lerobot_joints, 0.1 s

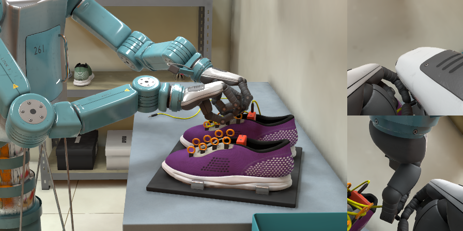R joints 47 23 -55 92 -29 -43 74, 666 -82 133, 72 14 -68, 67 8 74, 0, tips 17 37 107, 19 51 108, 7 45 63. L joints 60 2 -56 74 2 -55 68, 665 -59 129, 36 -34 -87, -93 -4 -37, 0, tips 17 -37 106, 22 -53 109, 6 -43 65. Torso joints 285. Base. Camera 839 -1374 555, -23 92 -31, 97 25 1
{"right_j1.pos": 47.0, "right_j2.pos": 22.5, "right_j3.pos": -54.5, "right_j4.pos": 91.7, "right_j5.pos": -29.5, "right_j6.pos": -43.2, "right_j7.pos": 74.3, "right_grip.pos": 0, "right_thumb_x.pos": 17.2, "right_thumb_y.pos": 36.9, "right_thumb_z.pos": 106.8, "right_index_x.pos": 19.1, "right_index_y.pos": 51.4, "right_index_z.pos": 108.5, "right_middle_x.pos": 6.9, "right_middle_y.pos": 45.3, "right_middle_z.pos": 62.5, "left_j1.pos": 60.3, "left_j2.pos": 2.0, "left_j3.pos": -55.8, "left_j4.pos": 73.5, "left_j5.pos": 2.2, "left_j6.pos": -54.9, "left_j7.pos": 68.4, "left_grip.pos": 0, "left_thumb_x.pos": 17.4, "left_thumb_y.pos": -36.7, "left_thumb_z.pos": 106.0, "left_index_x.pos": 22.4, "left_index_y.pos": -53.0, "left_index_z.pos": 108.6, "left_middle_x.pos": 6.2, "left_middle_y.pos": -43.4, "left_middle_z.pos": 64.8, "t1.pos": 284.5, "forward.pos": 0.0, "left.pos": 0.0, "turn_left.pos": 0.0}

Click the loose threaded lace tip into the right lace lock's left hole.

{"right_j1.pos": 47.1, "right_j2.pos": 22.4, "right_j3.pos": -54.5, "right_j4.pos": 91.6, "right_j5.pos": -29.5, "right_j6.pos": -43.2, "right_j7.pos": 74.3, "right_grip.pos": 0, "right_thumb_x.pos": 17.2, "right_thumb_y.pos": 35.0, "right_thumb_z.pos": 105.8, "right_index_x.pos": 19.1, "right_index_y.pos": 53.7, "right_index_z.pos": 108.6, "right_middle_x.pos": 6.9, "right_middle_y.pos": 45.3, "right_middle_z.pos": 62.9, "left_j1.pos": 60.2, "left_j2.pos": 2.0, "left_j3.pos": -55.8, "left_j4.pos": 73.6, "left_j5.pos": 2.2, "left_j6.pos": -54.9, "left_j7.pos": 68.4, "left_grip.pos": 0, "left_thumb_x.pos": 18.4, "left_thumb_y.pos": -43.7, "left_thumb_z.pos": 102.0, "left_index_x.pos": 20.5, "left_index_y.pos": -45.5, "left_index_z.pos": 103.7, "left_middle_x.pos": 6.2, "left_middle_y.pos": -43.8, "left_middle_z.pos": 64.2, "t1.pos": 284.5, "forward.pos": 0.0, "left.pos": 0.0, "turn_left.pos": 0.0}
